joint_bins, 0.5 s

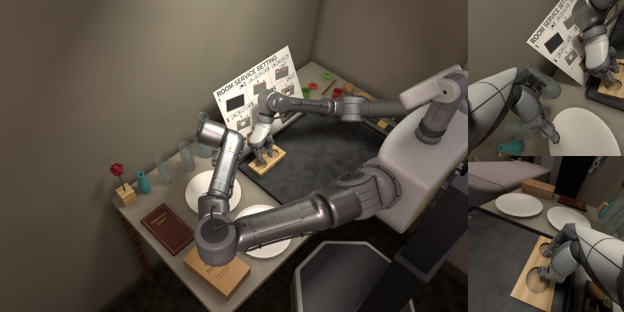R joints 49 13 -43 92 77 -88 -16, 522 96 42, -34 -7 -94, -2 100 -6, 12, tips 15 29 134, 17 65 136, 7 49 68, -11 47 61. L joints 49 79 -48 125 71 -55 27, 602 295 194, 0 0 -100, -83 55 0, 104, tips 9 10 133, 25 -112 135, 6 -113 135, -11 -113 131. Torso joints 726. Base. Camera -105 870 1282, 45 -43 -78, -69 -72 0

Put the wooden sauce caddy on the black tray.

128 130 122 124 130 135 124 0 128 123 130 127 132 129 128 128 129 128 128 128 127 128 128 128 128 129 128 255 128 128 128 128 128 128 128 128 128 128 128 128 129 128 128 128
